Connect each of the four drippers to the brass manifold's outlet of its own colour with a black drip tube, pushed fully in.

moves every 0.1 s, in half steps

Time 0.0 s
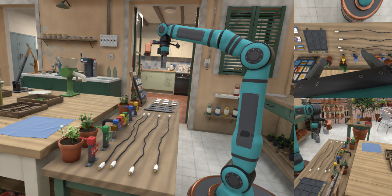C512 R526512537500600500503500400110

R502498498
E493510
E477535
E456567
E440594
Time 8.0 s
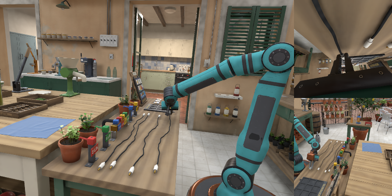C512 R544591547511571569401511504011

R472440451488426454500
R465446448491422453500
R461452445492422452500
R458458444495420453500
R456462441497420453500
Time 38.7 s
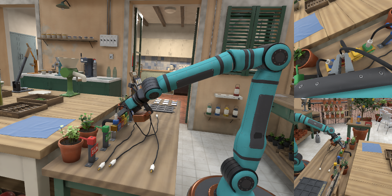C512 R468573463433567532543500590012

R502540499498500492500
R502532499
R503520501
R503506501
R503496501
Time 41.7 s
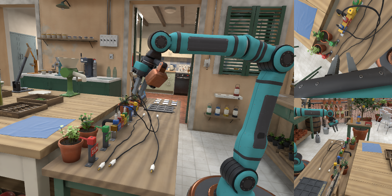C512 R491538428467594501579527555023

R493506395462526481500
R482524397461526480500
R473542405461526480500
R465554412460526481500
R460566420462526482500
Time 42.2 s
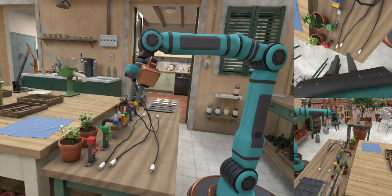C512 R488543408479596480591527533023

R456574427462526482500
R455580436462524482500
R450586442461524482500
R451588450461526482500
R450592454462526482500
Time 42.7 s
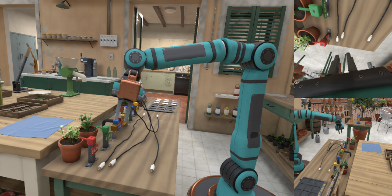C512 R478560394486590458597520510023

R452592459461526484500
R454596464463526484500
R456594468464524484500
R463590473467522483500
R470576480471520486500
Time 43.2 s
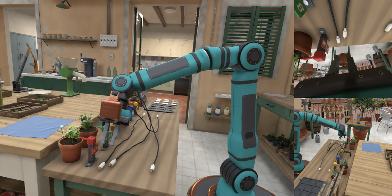C512 R468579386487578439599508489023

R479564488477516491500
R489546494483512492500
R493534497489508496500
R498518498493504497500
hold
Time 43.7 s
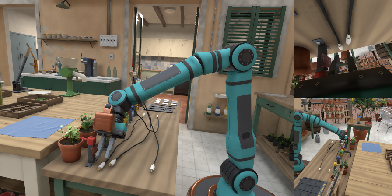C512 R465589385486571431598500480023

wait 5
R502498502
hold
hold
R499508504
R497520505500502500500
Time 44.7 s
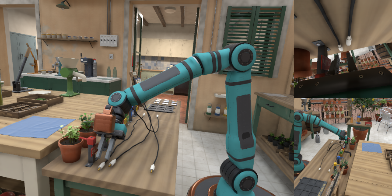C512 R465590385486571431598500480023

R497532505
R498536502
R500530502
R502520502
R502510502
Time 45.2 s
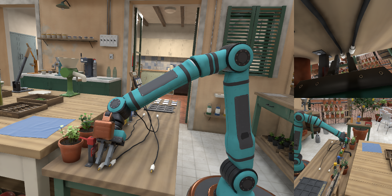C512 R464597385485571431598500479023

hold
hold
R502498500500500500478
hold
hold
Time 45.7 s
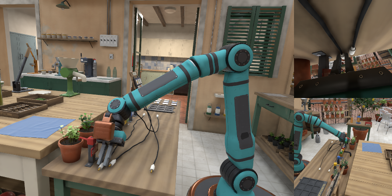C512 R464597385485571431598500479011

hold
hold
hold
R502482502500506498500
R505462503498514492500
R510428506498530480500
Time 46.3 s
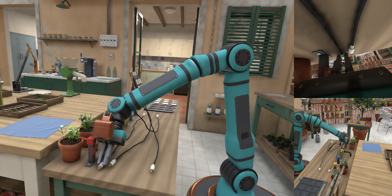C512 R464595385484571431597498476010

R515400513496548468500
R520378519494562458500
R527366526492572454500
R530364534489578454500
R532364541488580454500
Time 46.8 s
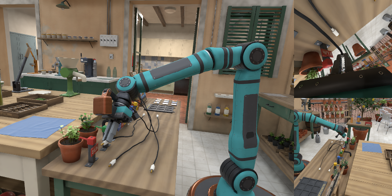C512 R468572389477573436575472440010

R533366548484580454500
R535370553482580455500
R534372558481582456500
R535376564481582457500
R532380571478582459500
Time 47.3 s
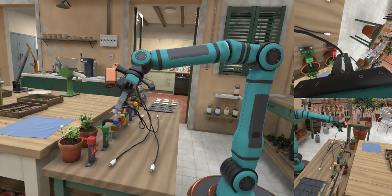C512 R475546400466575444519447417010

R531386579476582462500
R527392586475582464500
R525400592473584464500
R522408602471584466500
R520418609468584466500
